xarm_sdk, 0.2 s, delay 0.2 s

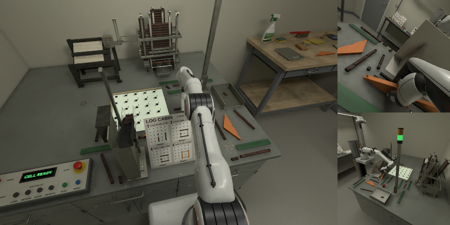R 649 -148 849, -6 -1 -100, -100 -3 6, 3, tips 22 46 176, 23 77 179, 9 64 89, -14 61 79, -31 60 72. Base. Head -12 47. Camera 21 139 1642, 67 -14 -73, -21 -98 0
arm.set_servo_cartesian([648.8, -147.6, 848.9, 176.7, -0.7, -88.3])
arm.set_gripper_position(20)
arm.move_thumb(22.0, 45.9, 176.3)
arm.move_index(23.0, 76.7, 178.8)
arm.move_middle(9.0, 64.0, 88.6)
arm.move_ring(-14.2, 61.4, 79.4)
arm.move_little(-31.2, 59.7, 72.1)
base.move(0.0, 0.0, 0.0)
head.move(-11.9, 47.0)

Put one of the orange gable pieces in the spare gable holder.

arm.set_servo_cartesian([649.0, -147.4, 841.7, 177.0, -0.7, -88.3])
arm.set_gripper_position(0)
arm.move_thumb(23.5, 59.1, 172.5)
arm.move_index(25.2, 62.4, 174.0)
arm.move_middle(8.9, 63.1, 89.0)
arm.move_ring(-14.4, 61.8, 79.1)
arm.move_little(-30.4, 59.1, 72.9)
head.move(-11.8, 46.9)
